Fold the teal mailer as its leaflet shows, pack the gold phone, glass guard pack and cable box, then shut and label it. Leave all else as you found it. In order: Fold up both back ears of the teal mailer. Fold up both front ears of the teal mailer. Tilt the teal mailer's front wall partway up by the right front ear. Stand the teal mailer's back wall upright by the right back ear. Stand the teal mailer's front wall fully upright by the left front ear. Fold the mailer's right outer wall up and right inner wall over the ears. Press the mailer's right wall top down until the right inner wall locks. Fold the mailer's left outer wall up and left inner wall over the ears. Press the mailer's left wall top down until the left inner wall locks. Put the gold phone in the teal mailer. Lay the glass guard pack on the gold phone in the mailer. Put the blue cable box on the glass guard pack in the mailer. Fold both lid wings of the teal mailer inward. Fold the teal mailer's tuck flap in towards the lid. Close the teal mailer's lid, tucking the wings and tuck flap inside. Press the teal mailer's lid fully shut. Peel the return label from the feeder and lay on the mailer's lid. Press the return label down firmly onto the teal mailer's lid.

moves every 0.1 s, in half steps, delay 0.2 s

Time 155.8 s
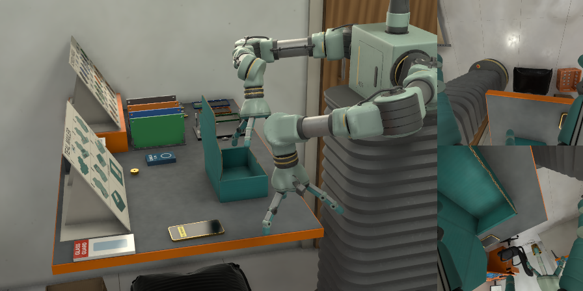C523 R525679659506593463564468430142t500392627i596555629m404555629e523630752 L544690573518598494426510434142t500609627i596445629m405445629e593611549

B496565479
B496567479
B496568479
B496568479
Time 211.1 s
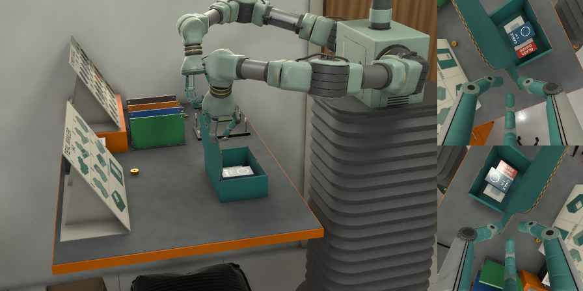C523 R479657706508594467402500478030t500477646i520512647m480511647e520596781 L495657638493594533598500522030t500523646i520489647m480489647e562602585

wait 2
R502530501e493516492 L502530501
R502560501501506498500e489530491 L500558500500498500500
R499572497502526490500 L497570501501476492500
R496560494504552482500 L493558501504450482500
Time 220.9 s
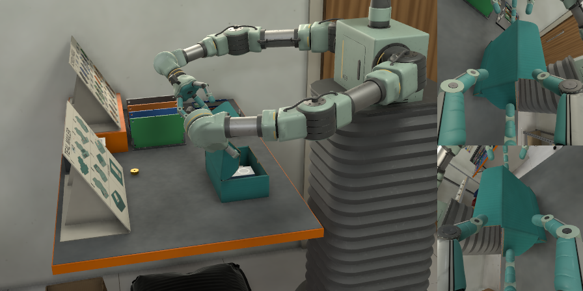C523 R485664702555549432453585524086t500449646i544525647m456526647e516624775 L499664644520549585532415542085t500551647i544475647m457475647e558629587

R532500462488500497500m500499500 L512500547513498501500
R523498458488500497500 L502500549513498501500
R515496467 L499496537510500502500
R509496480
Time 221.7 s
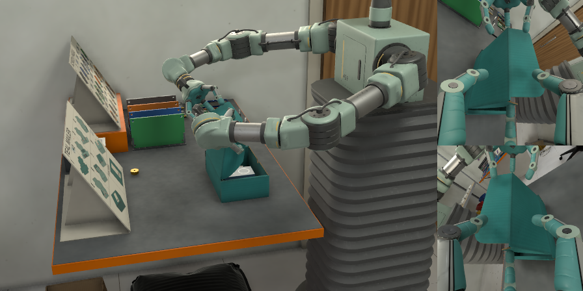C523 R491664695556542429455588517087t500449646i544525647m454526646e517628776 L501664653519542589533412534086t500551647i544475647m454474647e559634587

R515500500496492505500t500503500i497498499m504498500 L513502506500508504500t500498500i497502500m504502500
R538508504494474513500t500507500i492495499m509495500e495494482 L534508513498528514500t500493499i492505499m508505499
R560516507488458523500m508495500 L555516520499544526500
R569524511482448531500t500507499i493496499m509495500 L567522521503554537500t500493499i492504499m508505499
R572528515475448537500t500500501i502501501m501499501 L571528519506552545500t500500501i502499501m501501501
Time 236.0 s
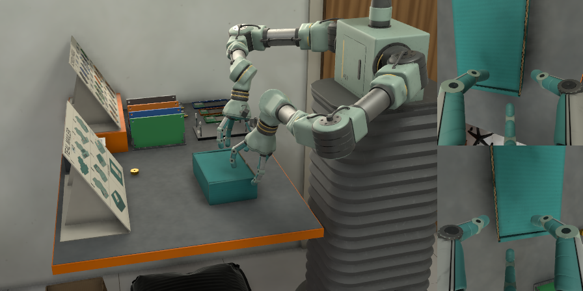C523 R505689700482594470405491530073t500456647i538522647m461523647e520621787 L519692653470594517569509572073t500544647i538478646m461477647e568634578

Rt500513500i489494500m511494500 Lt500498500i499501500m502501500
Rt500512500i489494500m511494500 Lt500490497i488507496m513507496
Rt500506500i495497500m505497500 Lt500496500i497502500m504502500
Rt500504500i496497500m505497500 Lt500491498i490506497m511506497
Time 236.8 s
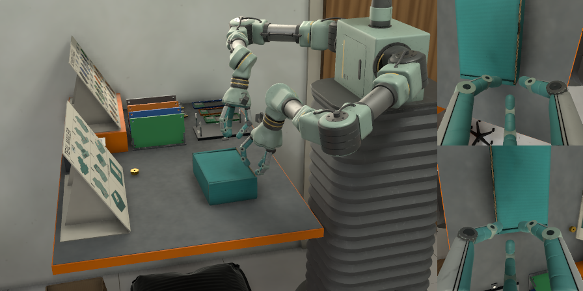C523 R505683700482594470405492530032t500477647i521512647m478512647e520619787 L522690651470594517569509572025t500522644i517490643m483490643e569633577

B497461552
Li504498501m496498501 B497453561
B497451563
B497456557
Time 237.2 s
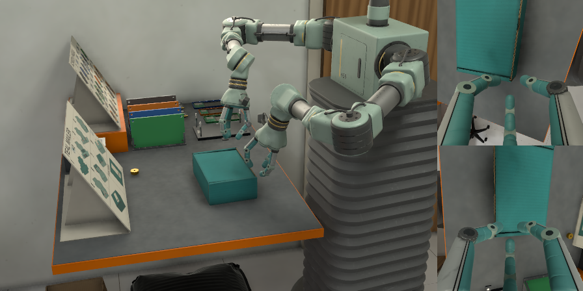C523 R504683698486594468402491519030t500477647i520512647m480512647e506619787 L527690651468594514560509580041t500529647i524486646m476485647e583633586

B498466545
B499479528
hold
hold
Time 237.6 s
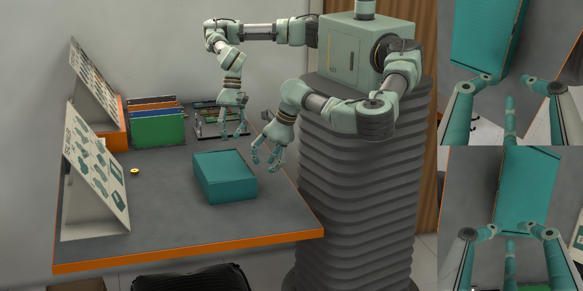C523 R502684698491594466400492504030t500477647i520512647m480511647e492619784 L531690655466594508547509588042t500529647i525485646m475485647e597633596

hold
hold
hold
hold
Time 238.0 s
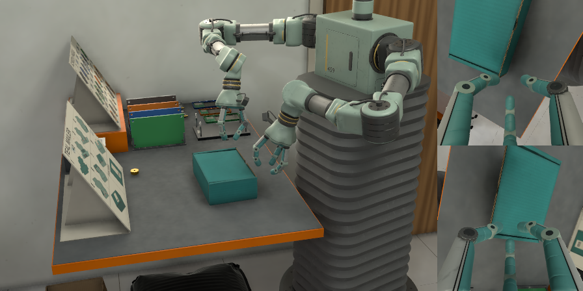C523 R503683695491594467400491503030t500477647i520512647m480511647e492619784 L532690653466594508546509588042t500529647i525485646m475485647e597633595

hold
hold
hold
R481490509496536498500 L496490494507474494500
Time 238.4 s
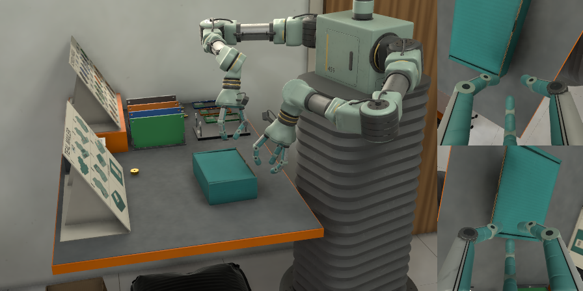C523 R502683697491594466400492503030t500477647i520512647m480511647e492619784 L532690654466594508546509588042t500529647i525485646m475485647e597633596

R455486522493572497500 L484482491517446488500
R417490537488600497500 L468480488521424483500
R388500544484608497500 L457484487523416482500
R366508549477610496500 L448490488522412481500
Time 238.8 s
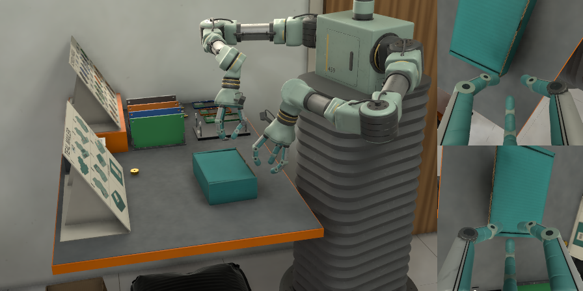C523 R500683697487593467402492518030t500477647i520512647m480511647e493619786 L531689653468594508536505593042t500529647i525485646m475485647e596633596

R359514551472610498500 L447492487520412480500
R361514550467610500500 L447494487517412481500
R366514549462608501500 L449492486516412483500
R374510546457606503500 L451490487514410482500
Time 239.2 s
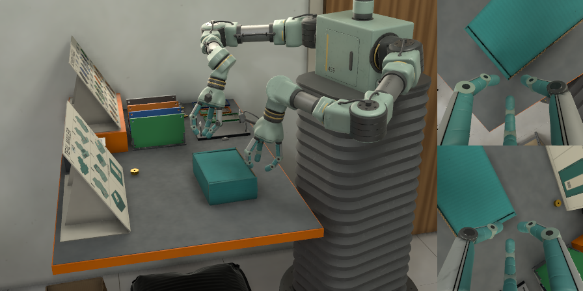C523 R476684706467590471436502577030t500477647i520512647m480511647e495625794 L522687651476597506482490598042t500529647i525485646m475485647e587635601

R378508546453604503500 L454488486514410484500
R382506543447600505500 L456488487511410485500e452506538
R379504544443598505500 L456488485509410484500e454504539
R374506546438596507500e510546502 L455488484507410485500e450502543
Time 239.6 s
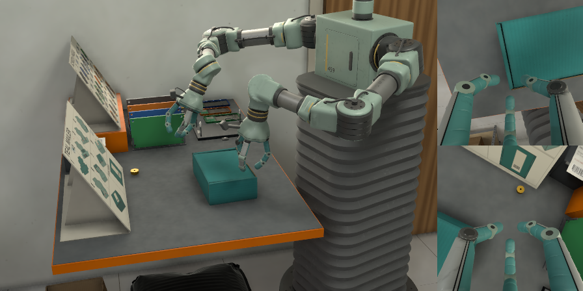C523 R454686713450583475490523597030t500477647i520512647m480511647e497633798 L514686648484599504436487576042t500529647i525485646m475485647e580635606

R370506549435594508500e503518497 L452488485507410485500
R366510549430590510500e495496487 L449488486504410486500
R368510546427584511500e488476477 L449490486502412486500e447476551
R391508537434570510500e487466475 L459492488501424487500
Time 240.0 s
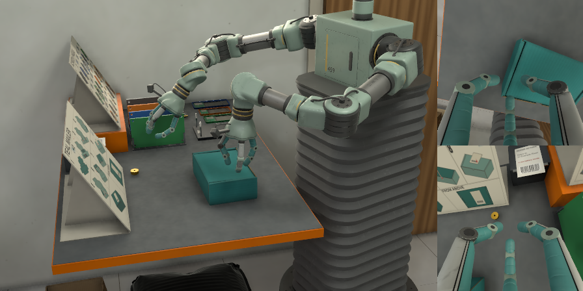C523 R433687721435573479537554575030t500477647i520512647m480511647e498637798 L506685646491600502406491534043t500529647i525485646m475485647e572635613

R420506527445554510500e482456466 L472494490500438491500
R442502518452544509500e481442459 L479496493499450493500e473484530
R451500515459538508500e479432449 L485496493498456495500e474484528
R466496513469528506500e484444453 L489496495499470497500e479484521
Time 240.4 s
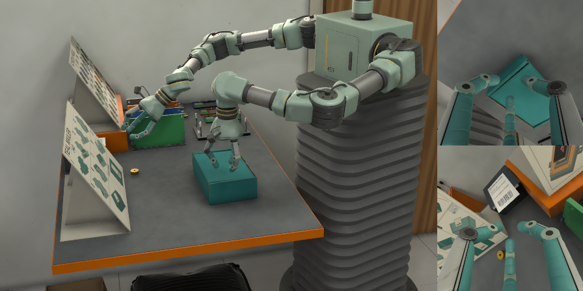C523 R416689726425564482555575537030t500477647i520512647m480511647e496633796 L500684644498600501400498496043t500529647i525485646m475485647e567632618

hold
L500498500500494500500
hold
hold
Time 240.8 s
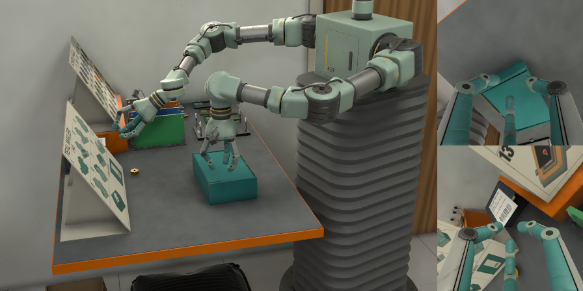C523 R408689729420557484556582512030t500477647i520512647m480511647e494623790 L497684643500600500403500476043t500529647i525485646m475485647e564630621

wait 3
L503496497
R505496498
L503496497
hold
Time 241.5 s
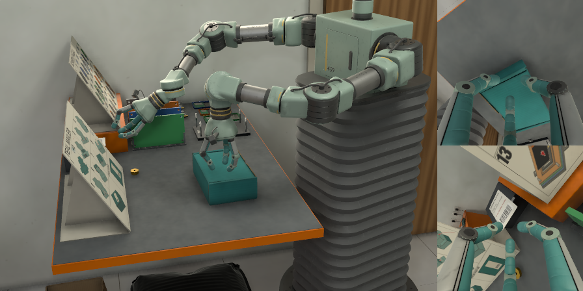C523 R408689729420557484556582511030t500477647i520512647m480511647e493623790 L497684643500600500403500476043t500529647i525485646m475485647e564630621

hold
R488518492
R473540488
R456550485
R450544484t500501500i499499500m501499500
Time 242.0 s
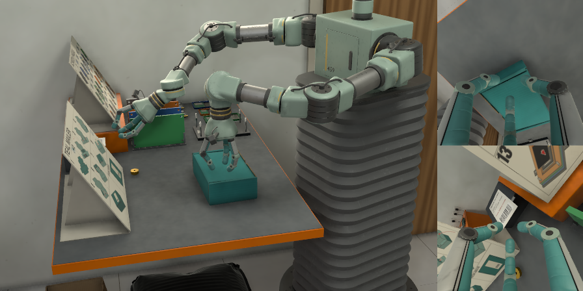C523 R408690728420557484556582511030t500477647i520512647m480511647e493623789 L497684643500600500403500476043t500529647i525485646m475485647e564629621

R448528488t500505498i495497498m506497498
R454514490t500503500i497498500m503499500 L504498500
R466502493t500503499i496498498m504498498
R480496495t500499500i501500500m499500500
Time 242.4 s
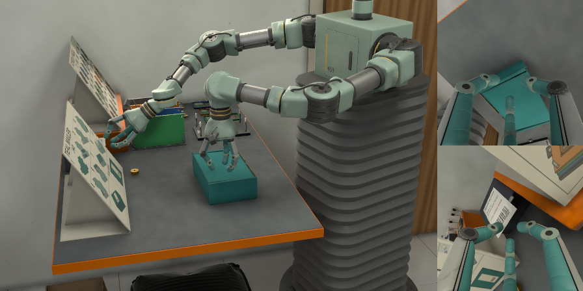C523 R400698726420558484557582512027t500479647i519511647m481511647e493631780 L497684643500600500403500476043t500529647i525485646m475485647e564630621

R493494497t500499500
Ri501501501
hold
R504496500t500503501i498499501m502499501
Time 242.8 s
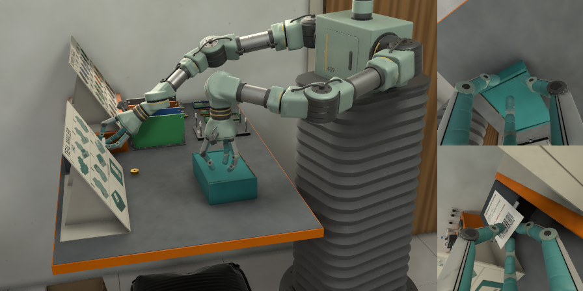C523 R395699725420558484556582511023t500480646i517510646m483509646e493633774 L497684643500600500403500476043t500529647i525485646m475485647e564630621

Rt500504500i496498500m503499500e500500485
Rt500505500m504498500
Rt500505500i495497500m504498500
Rt500505500m504498500
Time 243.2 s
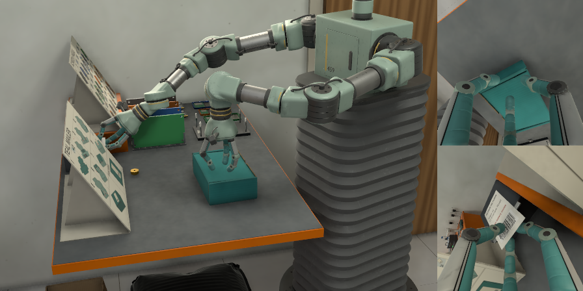C523 R394699725420558484556582511019t500483647i515509647m485509646e493633773 L497684643500600500403500476043t500529647i525485646m475485647e564630621

Rt500505500i496497500m504498500
Rt500501500i495497500m504498500
Ri495497500m504497500
Ri495497499m504497500
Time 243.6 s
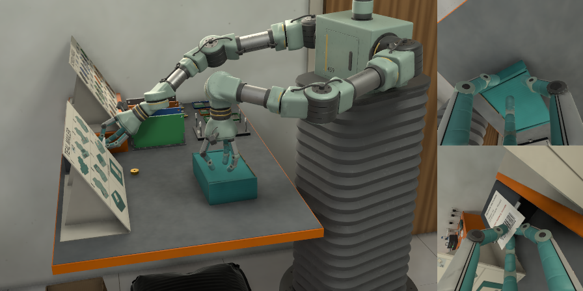C523 R394699725420557484556582511009t500488647i511506647m489507647e493633773 L497684643500600500403500476043t500529647i525485646m475485647e564630621

Ri494496499m505497500
Ri495497499m505497500
Rt500504498i495497497m503498498
Rt500508496i492495494m507496494
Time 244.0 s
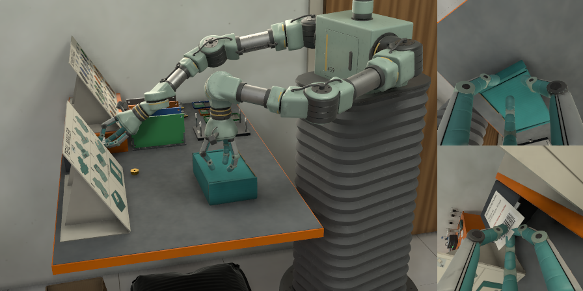C523 R394699725420557484556582511004t500486647i508504648m493504647e493633773 L497684643500600500403500476043t500529647i525485646m475485647e564630621

Ri491495494m508496494
Ri493497496m506497496
R507490499t500506498
R506482501
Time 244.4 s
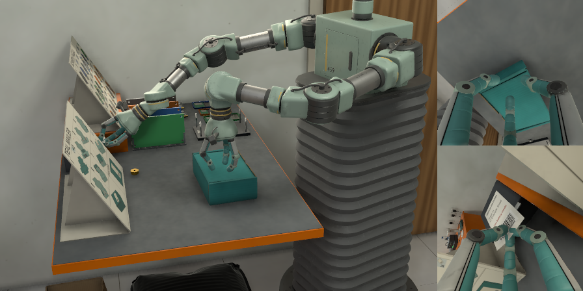C523 R394698725420557484556582511001t500488646i506503646m494503646e493633773 L497684643500600500403500476043t500529647i525485646m475485647e564630621

R506472501
R509464500
R514458502t500506497i493496496
R523456504t500507497i492496495m508496496
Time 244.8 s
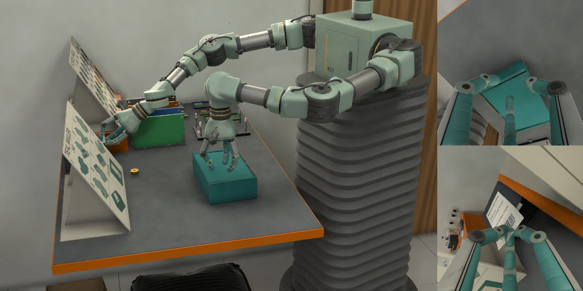C523 R394697725420557484556582511001t500488647i506503646m494503646e493632774 L497684643500600500403500476043t500529647i525485646m475485647e564630621

R532452508t500506497
R546450510
R563440511e504444554
R575434514
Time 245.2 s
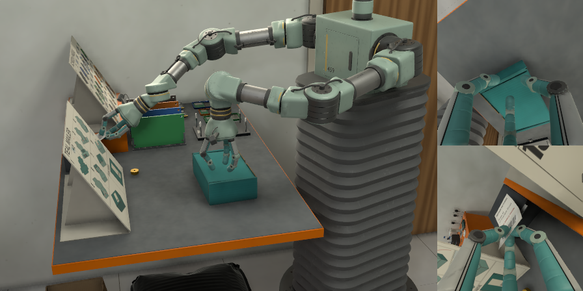C523 R397691725420557484556582511000t500490646i506503646m494502646e492626778 L497684643500600500403500476043t500529647i525485646m475485647e565630621

R561446510
R539466506
hold
hold
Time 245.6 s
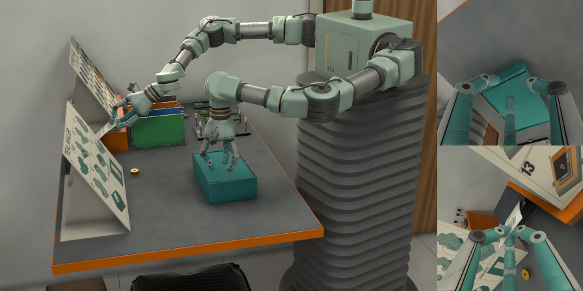C523 R407681728420557484556582511000t500490646i506503646m494502646e493616789 L497684643500600500403500476043t500529647i525485646m475485647e564629621

R503498499
hold
hold
hold
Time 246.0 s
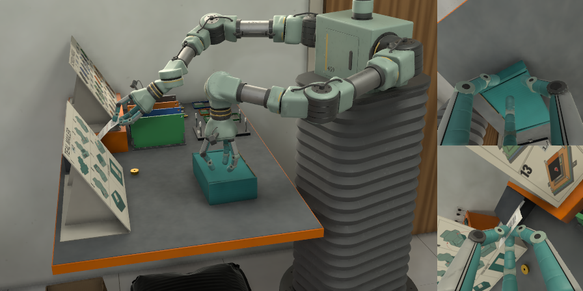C523 R408680728420558484556582511000t500490646i506503646m494502646e493616790 L497684643500600500403500475043t500529647i525485646m475485647e564630621

hold
R504496502
hold
hold
hold
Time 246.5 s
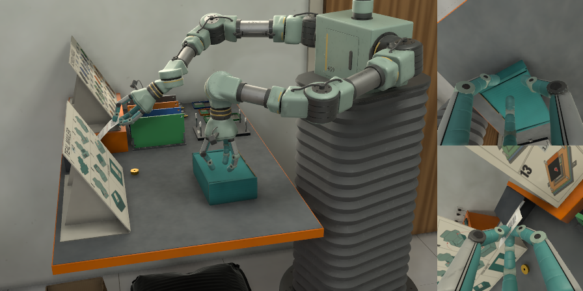C523 R408680728420557484556582511000t500490646i506503646m494502646e493616790 L497684643500600500403500476043t500529647i525485646m475485647e564630621

R546482495502498496500
R588468489501498492500
R623464481501498492500
R636470471501498492500e506458511
